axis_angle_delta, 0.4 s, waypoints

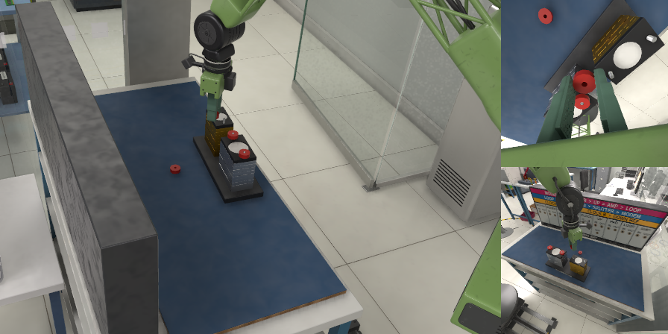R 878 -13 165, 0 0 -100, 34 -94 0, 25. Base. Camera 181 993 973, 39 -68 -62, -83 -56 9

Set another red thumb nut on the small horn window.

position: -0.2 -1.5 1.8; rotation: 0.00 0.00 1.00 31.0; gripper: 0.0
base: 0.0 0.0 0.0
